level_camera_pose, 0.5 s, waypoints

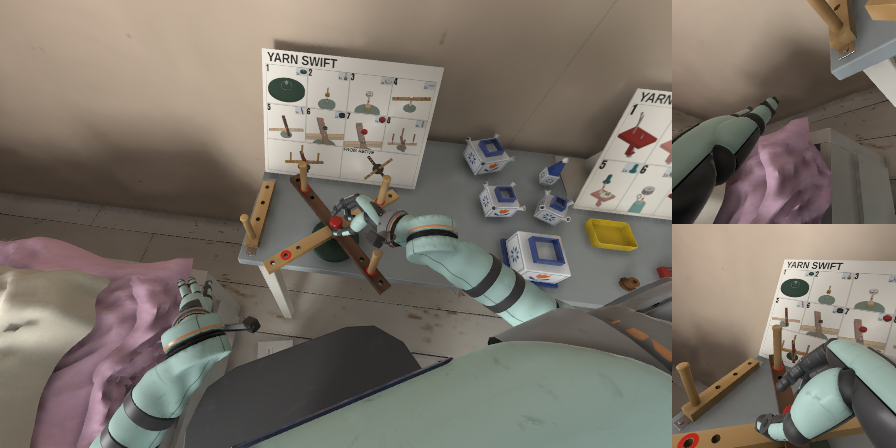R 19 513 296, -71 70 -1, -8 -6 100, 17, tips 13 19 105, 13 60 105, 5 37 62. L -238 619 131, -11 99 -9, 57 -1 -82, 25, tips 47 -87 63, 23 -121 81, 4 -129 85. Base. Camera 671, 3 87 49, 100 -4 0
R505628324429570499492494600017t500500500i500500500m500500500 L441655283489599491557499418025t500500500i500500500m500500500 B500500500

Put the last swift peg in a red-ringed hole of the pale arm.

R465642329435570529540500592017 L440655283489599491557499418024
